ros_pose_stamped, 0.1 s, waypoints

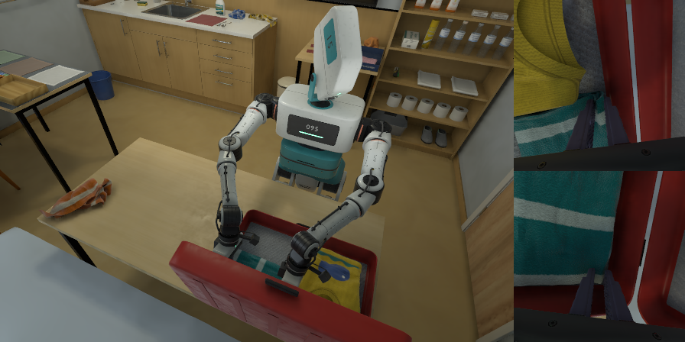R 712 -102 36, 33 5 -94, 94 -1 33, 17. L 712 105 36, 33 -5 -94, 94 0 33, 17. Base. Camera 1085 148 968, -68 -27 -69, -40 92 3
right_pose: {position: {x: 0.7116, y: -0.1024, z: 0.0361}, orientation: {x: 0.697, y: 0.697, z: 0.138, w: 0.101}}
right_gripper: {position: 0.0167}
left_pose: {position: {x: 0.7125, y: 0.1051, z: 0.0362}, orientation: {x: 0.701, y: 0.693, z: 0.099, w: 0.136}}
left_gripper: {position: 0.0166}
base: {forward: 0.0000, left: 0.0000, turn_left: 0.000}

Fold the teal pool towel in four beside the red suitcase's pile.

right_pose: {position: {x: 0.7116, y: -0.1025, z: 0.0501}, orientation: {x: 0.697, y: 0.697, z: 0.138, w: 0.101}}
left_pose: {position: {x: 0.7128, y: 0.1052, z: 0.0508}, orientation: {x: 0.702, y: 0.693, z: 0.096, w: 0.133}}
left_gripper: {position: 0.0167}
base: {forward: 0.0004, left: 0.0000, turn_left: 0.000}
